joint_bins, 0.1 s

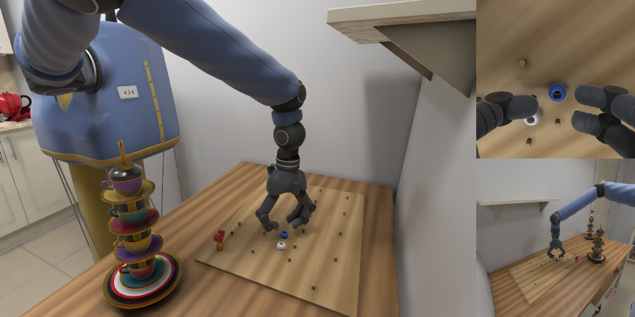R joints 107 20 -122 103 -61 9 117, 738 -43 49, 0 0 -100, 59 81 0, 34, tips 0 -29 158, 15 28 160, -15 27 160. Torso joints 664. Base. Camera 954 -623 475, -50 79 -35, 85 53 -1

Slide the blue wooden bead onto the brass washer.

125 128 128 128 129 124 130 56 128 128 128 128 128 128 128 128 128 128 128 128 128
